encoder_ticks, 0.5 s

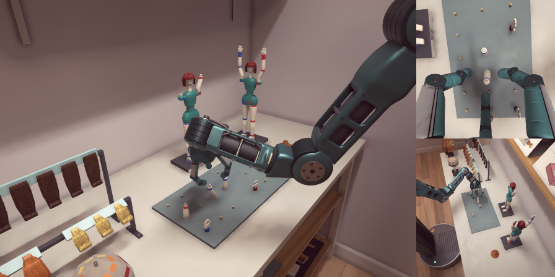R joints -34 22 89 -55 -94 -130, 500 115 108, 6 -34 -94, -81 53 -24, 55, tips 0 -36 153, 30 18 152, -31 18 152. Torso joints 677. Base. Camera -10 674 596, 61 -66 -44, -74 -67 -2
1666,2298,3057,1426,982,570,55,0,-36,153,30,18,152,-31,18,152,677,0,0,2048

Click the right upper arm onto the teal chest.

1667,2295,3035,1429,998,591,55,0,-36,153,31,18,152,-31,18,152,677,0,0,2048
